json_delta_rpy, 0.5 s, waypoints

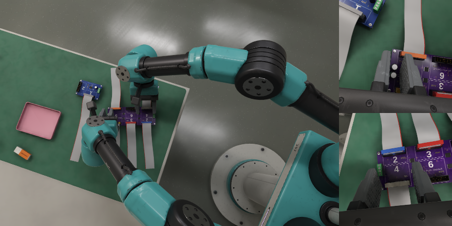R 717 -22 42, -35 62 -71, 87 49 0, 49. L 832 62 32, 34 -61 -71, -88 -48 0, 18. Camera 559 91 946, 8 -15 -99, -88 -47 0

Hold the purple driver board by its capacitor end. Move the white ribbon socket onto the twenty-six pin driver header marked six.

{"right": {"position": {"x": 0.1, "y": 0.2, "z": -0.3}, "grip": 0.09}, "left": {"position": {"x": 0.2, "y": -0.1, "z": -0.3}, "rotation": {"roll": 0.0, "pitch": -0.1, "yaw": 0.1}, "grip": 0.00}}
